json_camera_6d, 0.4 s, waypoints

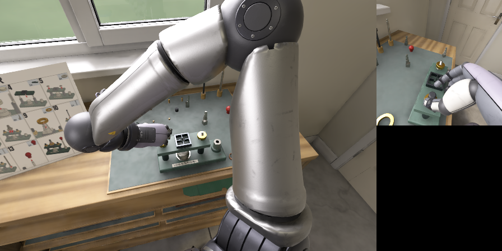R -79 23 482, -2 14 99, 100 0 2, 16, tips 13 19 105, 13 59 106, 5 37 59, -8 34 55. Base. Head -42 48. Camera 1338, 0 -67 -74
{"arm": {"position": [-0.079, 0.023, 0.482], "rotation": [-0.006, -0.991, 0.137, 1.000, -0.003, 0.023], "gripper": 0.016, "thumb": [0.013, 0.019, 0.105], "index": [0.013, 0.059, 0.106], "middle": [0.005, 0.037, 0.059], "ring": [-0.008, 0.034, 0.055]}, "base": [0.000, 0.000, 0.000], "head": [-0.738, 0.837]}

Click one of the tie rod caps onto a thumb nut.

{"arm": {"position": [-0.086, 0.014, 0.474], "rotation": [-0.012, -0.920, 0.391, 1.000, -0.008, 0.013], "gripper": 0.016, "thumb": [0.013, 0.019, 0.105], "index": [0.013, 0.059, 0.105], "middle": [0.005, 0.037, 0.061], "ring": [-0.008, 0.034, 0.055]}, "base": [0.000, 0.000, 0.000], "head": [-0.738, 0.837]}
